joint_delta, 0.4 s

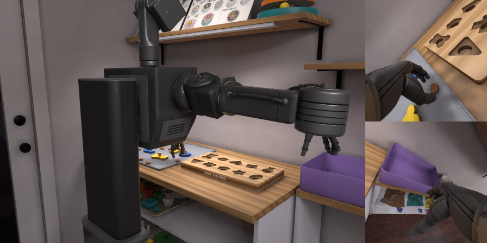R joints 113 97 -116 135 51 -77 74, 402 -400 218, 0 1 -100, 85 -52 0, 81, tips 13 -10 103, 18 89 104, 3 90 105, -11 90 102, -24 88 86. L joints 85 70 -123 110 29 -34 73, 478 322 43, 0 0 -100, -100 8 0, 35, tips 13 -15 104, 20 -63 105, 5 -63 105, -8 -34 56, -18 -33 50. Torso joints 816. Base. Camera -526 -718 480, 70 69 -18, 70 -71 -1

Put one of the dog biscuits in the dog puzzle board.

R500501500500500500500500 L444476517463443520549488t500494500i500507500m500507500r500500500l500500500 B500500500
